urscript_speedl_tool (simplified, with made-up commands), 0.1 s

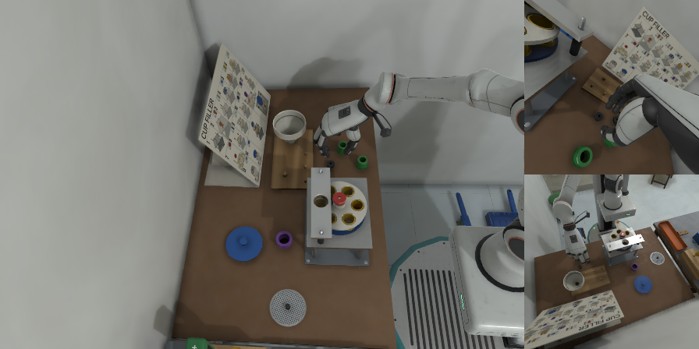R 139 1096 787, 0 100 -1, -100 0 8, 42, tips 21 35 176, 34 98 178, 9 98 177, -14 57 94, -30 56 85. Base. Camera 1173, -8 84 54, 100 10 0

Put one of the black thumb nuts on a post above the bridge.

speedl(in_tool([0.000, -0.002, 0.051, 0.00, 0.00, 0.00]), a=5)
rq_move(176)
set_thumb([0.000, 0.000, 0.000])
set_index([0.000, 0.000, 0.000])
set_middle([0.000, 0.000, 0.000])
set_ring([0.000, 0.000, 0.000])
set_little([0.000, 0.000, 0.000])
set_base([0.000, 0.000, 0.00])
